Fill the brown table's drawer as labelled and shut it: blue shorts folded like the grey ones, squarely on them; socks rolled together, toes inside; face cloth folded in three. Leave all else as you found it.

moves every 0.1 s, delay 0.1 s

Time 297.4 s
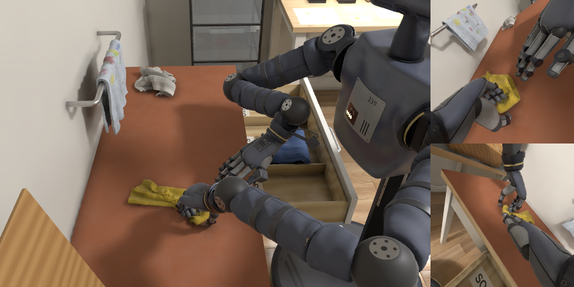C539 R529693448495600497412494453030t555604574i527644597m504653602r482645597l460623585e520670532 L495694421494600507563509423032t515477624i521430625m504430625r488431622l472429609e565632342

L499502501t500495500i500505500m500505500r500506500l500505500
L499501501t500495500i500505500m500505500r500506500l500505500
Lt500496500i500505500m500505500r500506500l500505500
L500502501t500495500i500505500m500505500r500506500l500505500
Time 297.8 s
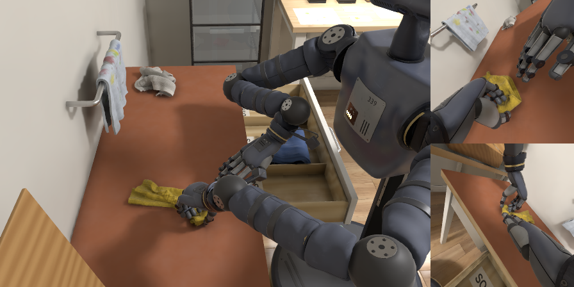C539 R529693448495600497412494453030t555604574i527644597m504653602r482645597l460623585e520670532 L494694421494600507563509423021t515472625i521435625m504435625r488437622l472435609e564632342

L499501502t500495500i500506500m500505500r500506500l500505500
Lt500495500i500506500m500505500r500506500l500505500
L499502501t500494500i500506500m500505500r500506500l500505500
L499502501t500494500i500507500m500506500r500506500l500505500
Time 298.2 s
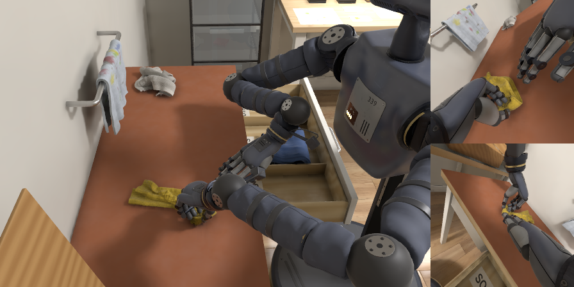C539 R529693448495600497412494453030t555604574i527644597m504653602r482645597l460623585e520670532 L494694422494600507563509423012t515467625i521441626m504440626r488445622l472441609e564632343

L500502501t500493499i500507499m500506499r500506499l500505500
L500502501t499492499i500508499m500506499l500505500
L499502501t499492499i500508498m500507499l501505500
Lt500497499i500505499l501504500
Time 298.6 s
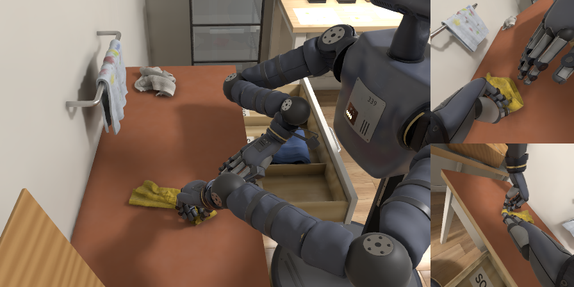C539 R529693448495600497412494453030t555604574i527644597m504653602r482645597l460623585e520670532 L493694423494600507563509423003t515464625i521446626m504445626r488452621l472447609e563632343

L500501500i500502499m500506499r500501500
Lt500488496i499506498m500503498
Lt502471489i498514494m501507496l500501500
Lt505458479i497520490m501510494
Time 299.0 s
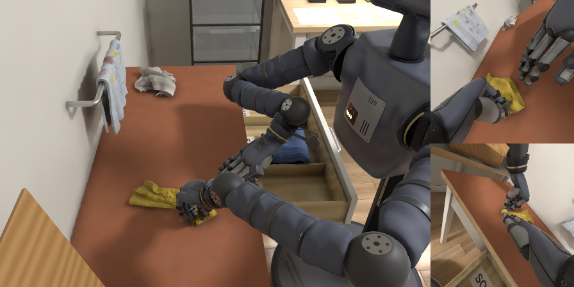C539 R529693448495600497412494453030t555604574i527644597m504653602r482645597l460623585e520670532 L493694423494600507563509423000t515465625i521450625m504449626r488453621l473451609e563632343

Lt506455475i497524488m501512494
hold
hold
Lt507470481
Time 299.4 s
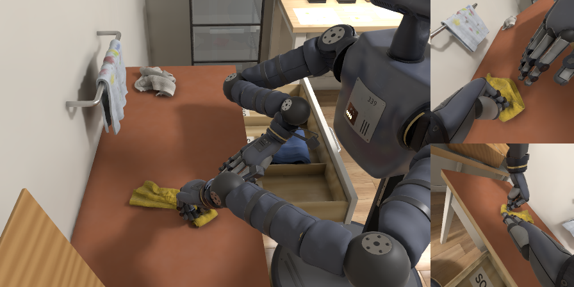C539 R529693448495600497412494453030t555604574i527644597m504653602r482645597l460623585e520670532 L493694423494600507563509423000t513448621i522452625m502453624r488453621l473451609e563632343

hold
L501501500t507471482
L502500500496500497500t505484491i498512494m502502498r499495501l498494501
L504500500491500493500t503512501i500490501m501486501r498485502l498481501
L503499501489500491500t502530504i499478501m501477501r499475501l500474500
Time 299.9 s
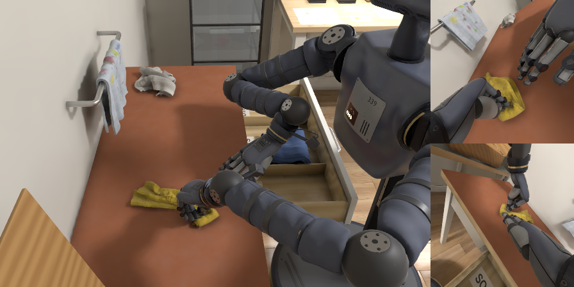C539 R529693448495600497412494453030t555604574i527644597m504653602r482645597l460623585e520670532 L494694423498600502563503422000t514447620i524453625m503451624r487451622l472448610e562631344

L501499501488500490500t501531505i497474501m500479502r500481500
L500498500488500490500t501529505i498477500m501480501r502489499
L500498500489500491500t500517501i498488499m502486500r501493499l501495499
L500498500490500493500t500508500i499497500m501495500
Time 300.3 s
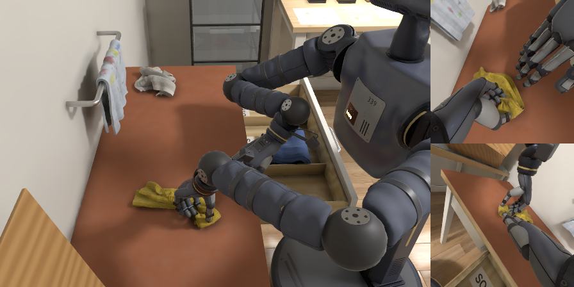C539 R529694448495600497412494453030t555604574i527644597m504653602r482645597l460623585e520670532 L495693422513598485562481424036t515477625i522426625m504427625r487429622l472425610e555626351

L501498499492500494500t500502499m500501500
L501498498495500496500i500502500
L501499498t500498500
L502499498
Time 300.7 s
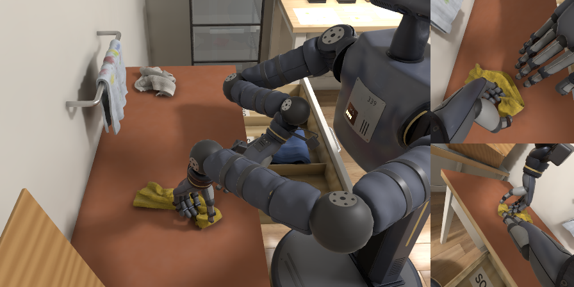C539 R529694448495600497412494453030t555604574i527644597m504653602r482645597l460623585e520670531 L495692421520595476560468427041t515481624i521425625m504425625r487425622l473423609e551623356

L503499497501500501500
L503499496504500503500e508500489
L503500496507500505500e512501485
Re499499498 L503502496509500508500
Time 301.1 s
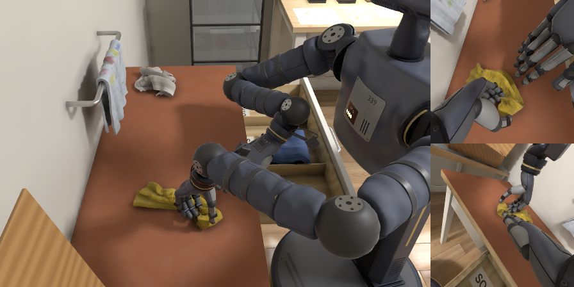C539 R529694448495600497412494453030t555604574i527644597m504653602r482645597l460623585e520670532 L497692420516597481561475425040t515480624i521426625m504425625r487425622l473423609e554623352

L503503496512500509500
L503502496513500510500
L504504497512500510500
L502503498511500509500
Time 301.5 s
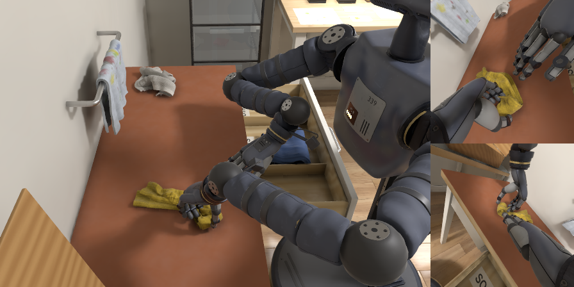C539 R529694448495600497412494453030t555604574i527644597m504653602r482645597l460623585e520670532 L497693419503600496563495423040t515480624i521426625m504425625r487425622l473423609e561626345

L501503498510500507500
L501503499509500506500
L501503499507500506500
L501502499
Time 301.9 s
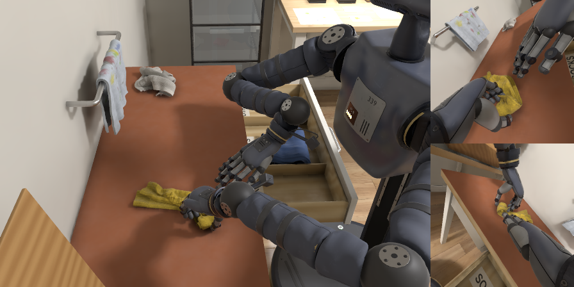C539 R529694448495600497412494453030t555604574i527644597m504653602r482645597l460623585e520670532 L497695419492599510563513423040t515480624i521426625m504425625r487425622l473423609e568632339

L501500500501500501500
L500501501
Lt500501500
Lt500496500i500503500m500504500r500504500l500504500
L500501499501500500500t500495500i500504500r500505500l500505500
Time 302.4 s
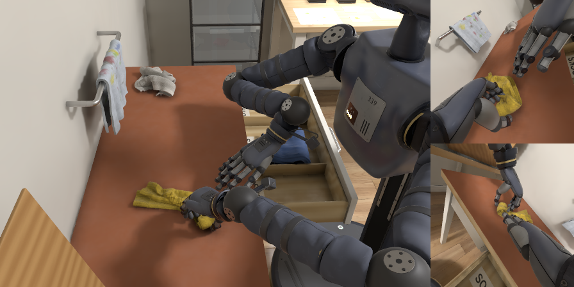C539 R529694448495600497412494453030t555604574i527644597m504653602r482645597l460623585e520670532 L497695419490599512562516423039t515480624i521426625m504426625r487426622l473423609e570634338

Li500504500m500505500r500505500l500505500
L499500500t500495500i500504500m500505500r500505500l500505500
L499500502501500501500t500496500i500504500m500505500r500505500l500505500
L498500502502500501500t500496500i500504500m500505500r500505500l500505500
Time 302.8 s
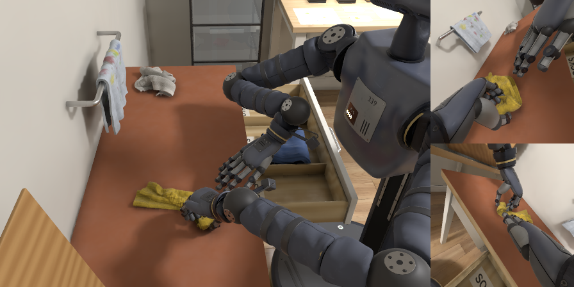C539 R529694448495600497412494453030t555604574i527644597m504653602r482645597l460623585e520670532 L497695419489599513562517424028t515475624i521431625m504432625r487432622l472430609e570634338

L498500502502500501500t500496500i500504500m500505500r500505500l500505500
Lt500495500i500504500m500505500r500505500l500505500
L499501502501500501500t500495500i500504500m500505500r500505500l500505500
L498501503502500502500t500495500i500504500m500505500r500505500l500505500
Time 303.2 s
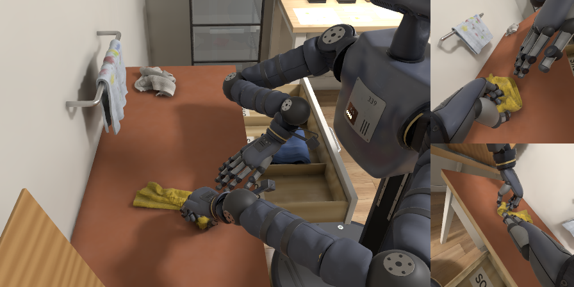C539 R529694448495600497412494453030t555604574i527644597m504653602r482645597l460623585e520670532 L496695420488598516562519424018t516470625i521436625m504438625r487438622l472436609e571635338

Lt499495500i500504500m500505500r500505500l500505500
L499501502501500501500t499495500i500504500m500504500
L498501502501500501500t500495500i500504500m500503500
L498501502502500501500t500497500m500501500r500502500l500502500
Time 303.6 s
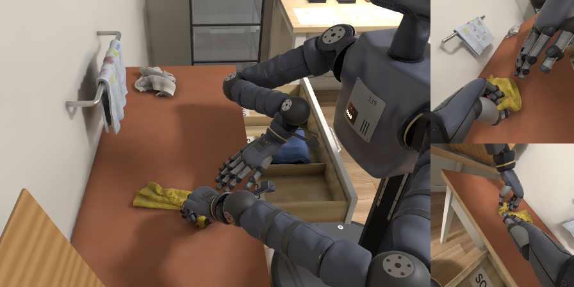C539 R529693448495600497412494453030t555604574i527644597m504653602r482645597l460623585e520670532 L496695421486598517562522424010t515466625i521440625m504442626r487443622l472441609e571636338

L499501502502500501500t501484495i500507498m500505498r500504500l500504500
L499501502501500501500t503472488i499514495m500509496r500505500l500505500
L498501502501500501500t503472487i499514494
L499501501501500501500t503479491i499512496m501508497
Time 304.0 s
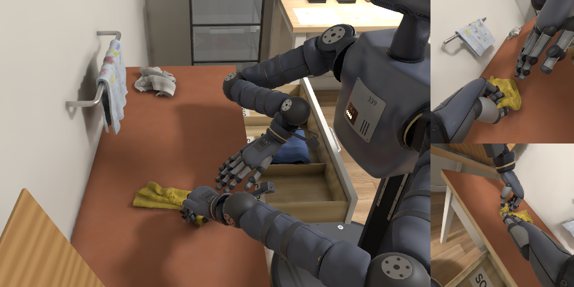C539 R529694448495600497412494453030t555604574i527644597m504653602r482645597l460623585e520670532 L495695422485597520561525425003t515461624i520442625m503443625r487448622l472446609e570637338

L499500501501500501500t502483493i500510496m501507497
Lt502485494i500509497m501506498
Lt501487496i500508498r500501500
L500501500t501489496i500506498m500505498
Lt501490497l500501500
Lt501492497i500505498
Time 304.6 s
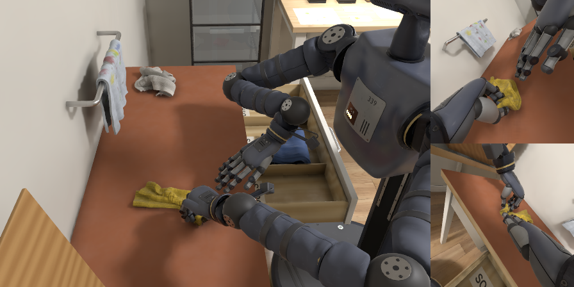C539 R529693448495600497412494453030t555604574i527644597m504653602r482645597l460623585e520670532 L495695422484597520561526425004t515462624i521442625m503444626r487449622l472447609e571637338

Lt501493498i500504499m501504499
L500500500t501490497i500506498m501505498
L500499500498500498500t502478491i499512496m501508497
L500497501495500497500t504465482i499519492m501512494
L498493503492500494500t505461478i498522490m501513494
L497490504488500491500
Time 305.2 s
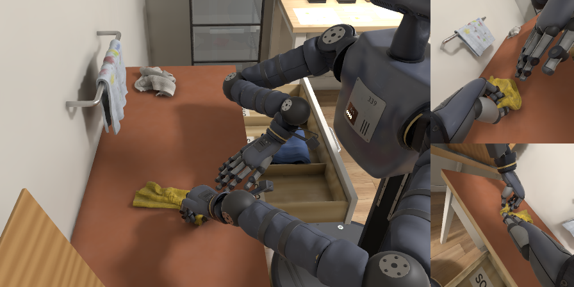C539 R529694448495600497412494453030t555604574i527644597m504653602r482645597l460623585e520670532 L495695422486598517562522424003t515461624i522442625m504444626r487449622l472447609e569636339

L497490505486500490500t505462478m500514493
Re500500500 L497491505486500489500r500501500l501501500e476477522
L496492505486500489500t504461478
L496493505485500489500
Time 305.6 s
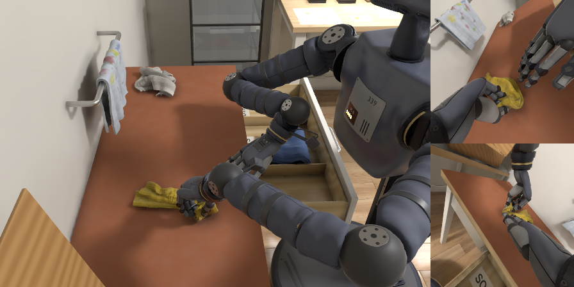C539 R529694448495600497412494453030t555604574i527644597m504653602r482645597l460623585e520670532 L494691423501600499563498422002t517460624i525443625m504444626r487449622l472448609e560628346

L496495506485500489500
L495495506486500489500
L495497506486500488500
L495498507485500488500
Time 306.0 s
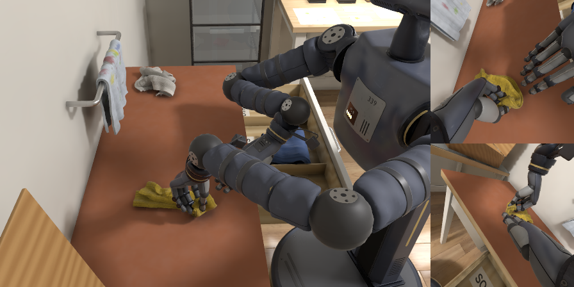C539 R529694448495600497412494453030t555604574i527644597m504653602r482645597l460623585e520670532 L493688424518596477561471426002t517460624i525443625m504444626r487450622l473448609e550621359

L495500507485501489500
L495501507486501490500
L495502507486500489500e485498543
L494503507486500489500
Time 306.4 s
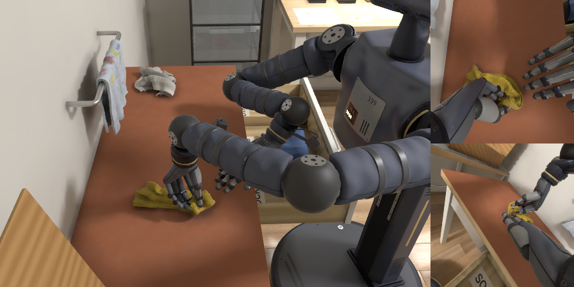C539 R529694448495600497412494453030t555604574i527644597m504653602r482645597l460623585e520670532 L491688426534584458553446435001t516460624i525443625m504444626r487450622l473448609e541619375

L493503508486500490500
L495504508487500490500e491517546
L496503505490500493500e494519535
L498503503494500496500e497514522
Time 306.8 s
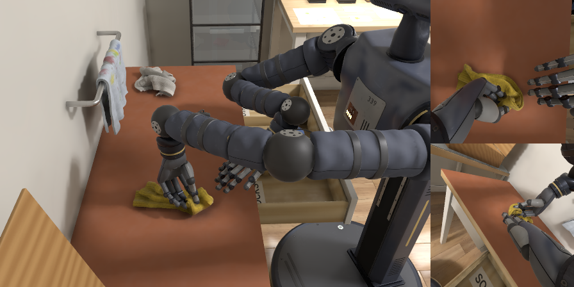C539 R529694448495600497412494453030t555604574i527644597m504653602r482645597l460623585e520670532 L489689429547567443542426448001t516460624i525443625m504445625r487450622l473448609e536623395

L499501501497500498500
hold
hold
hold
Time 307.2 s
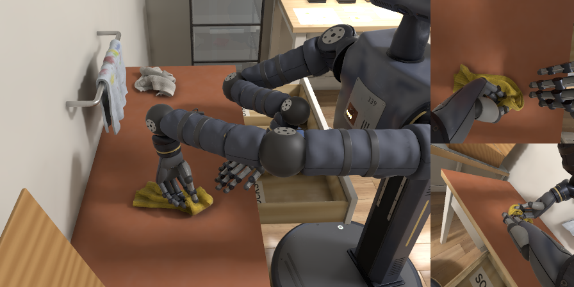C539 R529694448495600497412494453030t555604574i527644597m504653602r482645597l460623585e520670532 L489689430550562439539421452001t516460624i525443625m504445625r487450622l473448609e535626401

R499497499
R497493499
R493489498 Le499506498
R490487497500500501500
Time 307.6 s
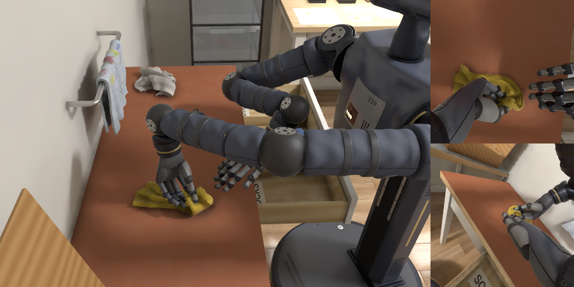C539 R528692448495600497412494453030t555604574i527644597m504653602r482645597l460623585e519669531 L488689430550562439539421452001t516460624i525443625m504445625r487450622l473448609e535626401

R488488496 L500501499500501500500
R487492496500500501500 L499501499e501505501
R485498494 L499501500e499508502
R484503493 L499501501e500507502
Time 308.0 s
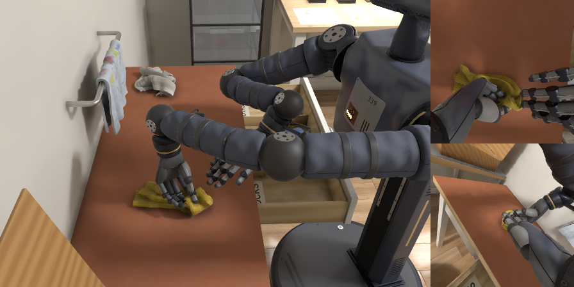C539 R522687446494600497412493453030t555604574i527644597m504653602r482645597l460623585e517666530 L488689430549562439539421452001t516460624i525443625m504445625r487450622l473448609e535629401

R485506494 L498501502
R489508496 L498501502
R493512499 L499501502
R496514500 L499502501
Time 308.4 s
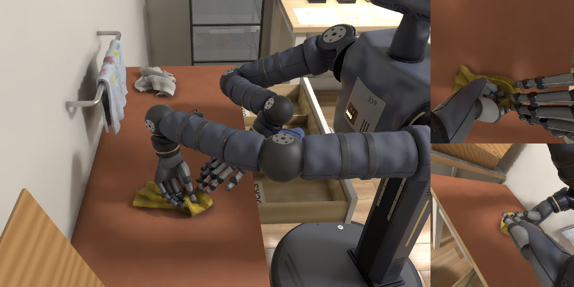C539 R517690444494600497412493453030t555604574i527644597m504653602r482645597l460623585e517666531 L487690430549562439539421452001t516460624i525443625m504445625r487450622l473448609e535630402

R499517502 L499502501
R500518502 L499501501
R500515502e504503506
R500511502
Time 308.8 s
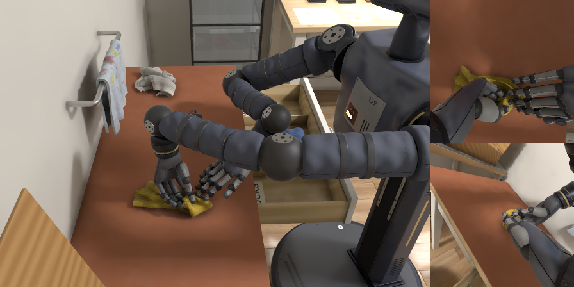C539 R516697444493600497412493453031t555604574i527644597m504655599r482645597l460623585e520669534 L487691431549562439539421452001t517460624i525442626m504444626r487450622l473448609e535631404

Rm500497504 L500499501
R500504501m499496505
Rm499495506
Rm499494507 L501498501
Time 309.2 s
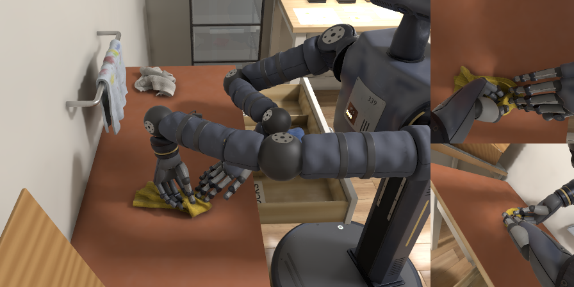C539 R516699445492600496412491453031t555604574i527644597m505656599r482645597l460623585e520669535 L487691431549562438539421452001t517459624i525441626m504444626r487450622l473448609e535631404

Lt504463479m501513494
Rm499494507 L500497501501500500500t502473486i495517493m501508496r500496500l499496500
Rm498493508 L499496502502500501500t500494496i496505497m500499498r500492500l498491501
L499495502503500502500t498509500i497496499m500492499r500487500l500488500
Rm500495505 L499496501503500502500t498512501i499495500m500492500r500492500l500491500
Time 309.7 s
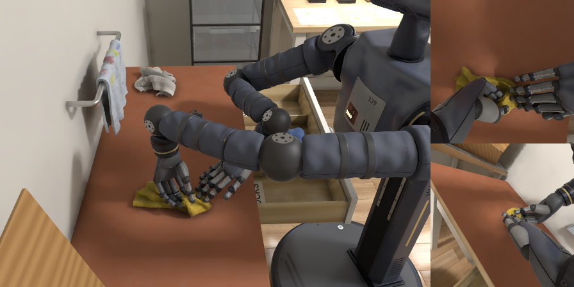C539 R516699445492600496412492453029t555604574i527644597m503652603r482645597l460623585e520669535 L486690431548563440540423451004t516460623i521440626m504443625r487445622l471443610e535631403

Rm501498502 L498497501503499502500t498513501i500495500m500492501r500492500l500493500
Rm501500500 L498498501503499502500t499508501i500496500l500496500
Rm501504496 L498497501503500502500t500502500i500499500m500499500
Rm501504496 L498497501503500502500t501499500m500501500
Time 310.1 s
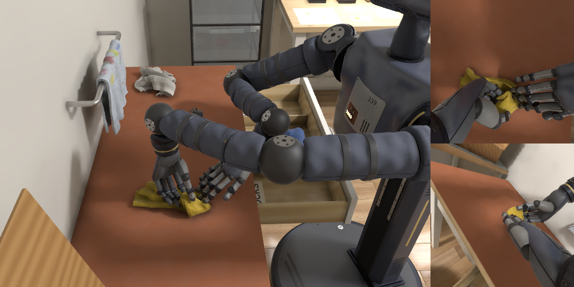C539 R516699445494600497412493453028t555604574i527644597m504649606r482645597l460623585e520669535 L486689432547568443543426448024t514473624i521435625m504434625r487436622l472434609e535630400

Li500501500
Rm500502498 Li500501500
Rm500501499 Lt500499500
hold
Lt500503500i500496500m500496500r500496500l500496500
L499500502501500501500t500512500i500488500m500488500r500489500l500488500
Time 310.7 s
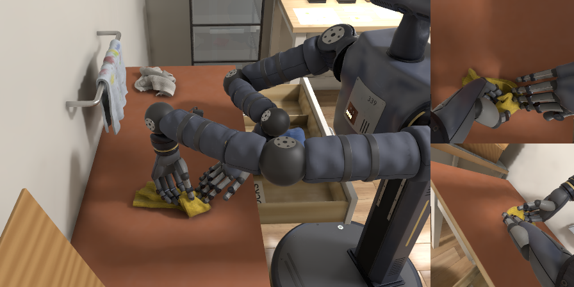C539 R516699445494600497412493453030t555604574i527644597m504654602r482645597l460623585e520669535 L485689432546569444544428446021t515471624i521435625m504435625r487435622l472434609e535630399

L497500504504500503500t500519500i500481500m500484500r500486500l500483500
R500501501 L493499506508500506500m500484500r500487500l501486500
R500502501 L492498507511500509500t500510500r500489500
R500502500 L494498506513500511500l500496500
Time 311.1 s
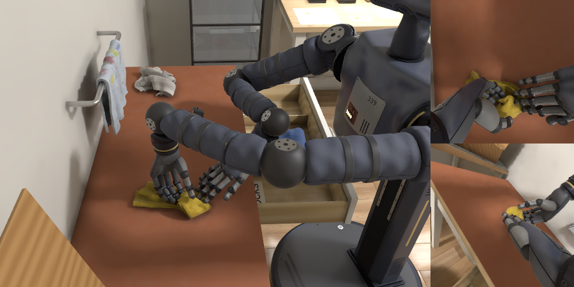C539 R516700445494600497412493453030t555604574i527644597m504654602r482645597l460623585e520669535 L483689434542575449547434442052t515487624i521419626m504420626r487422622l472418610e535630396

R500501500500501500500 L497498503514500511500m500499500
R500501500 L499494500514500511500r500499500
L500491499514500511500e509500465
L501490499514500511500
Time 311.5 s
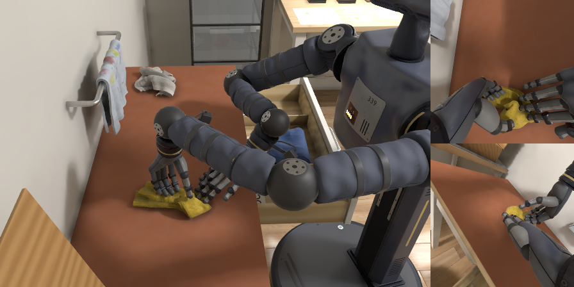C539 R516700445494600497412493454030t555604574i527644597m504654602r482645597l460623585e521669535 L481688436528589465556455431060t515491624i521416625m504416625r487415622l472414610e538631383

L502490498514500510500
L504493495514500510500
L506494493514500511500
L509495491514500510500
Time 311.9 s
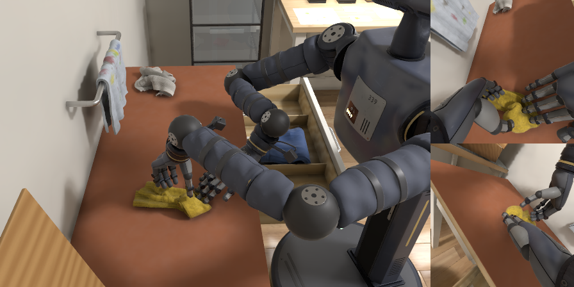C539 R516700445494600497412493454030t555604574i527644597m504654602r482645597l460623585e521669536 L481684436510599487562484423060t515491624i521416625m504416625r487415622l472414610e547635364

L510496489513500509500
L509498490510500507500
L506498493506500505500
L503499497
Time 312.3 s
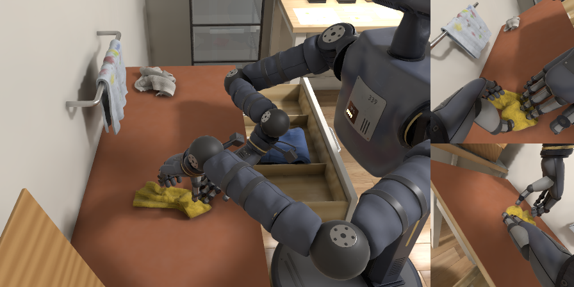C539 R516700445494600497412493454030t555604574i527644597m504654602r482645597l460623585e521669536 L485682432497600504563505422060t515491624i521416625m504416625r487415622l472414610e555639353

hold
L500501500500500500500
L500500500
Lt500496500i500503500m500504500r500503500l500502500
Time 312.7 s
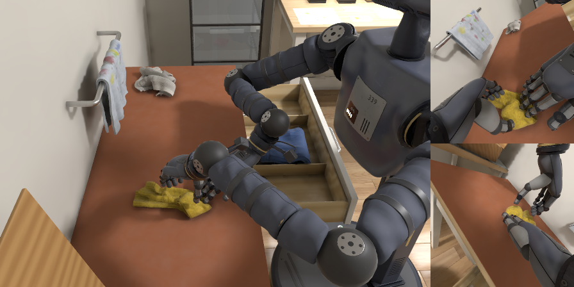C539 R516700445494600497412493454030t555604574i527644597m504654602r482645597l460623585e521669536 L485682432496600505563507422060t515491624i521416625m504416625r487415622l472414610e556640352

L502500498501500500500t500491500i500504500m500502500r500504500l500504500
L505501495t500498500i500502500m500502500r500502500l500501500e506499492
L509503491502500502500t500490499i500505499m500503499r500502500l500501500e511501487
L512505488503500503500t500502500i500501500m500501500e516506484
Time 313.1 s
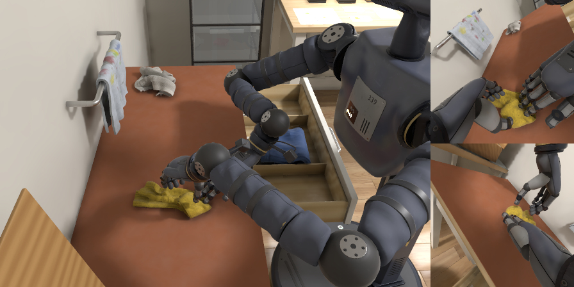C539 R516700445494600497412493454030t555604574i527644597m504654602r482645597l460623585e520670535 L487683430495600506563508422052t515486625i521419625m504418625r487418622l472416610e558640349

L511508488504500502500m500501500e517508485
L508509491504500502500
L504511496t500502500i500499500
L502513499501500501500
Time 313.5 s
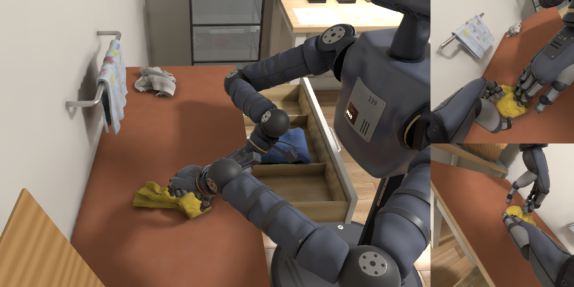C539 R516700445494600497412493454030t555604574i527644597m504654602r482645597l460623585e521669535 L490685426491599511562514423051t515486624i521420625m504420625r487419622l472417610e564643345

L500516500
L500517500
L500514500
L501510500
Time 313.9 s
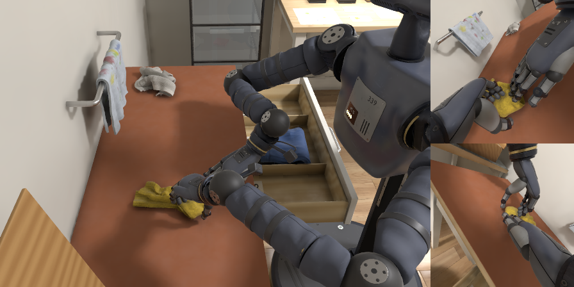C539 R516700445494600497412493454030t555604574i527644597m504654602r482645597l460623585e521669535 L491692426490599512562515423052t515487624i521420625m504420625r487419622l472417610e565646345

L500505500
hold
hold
R503493504500499500500
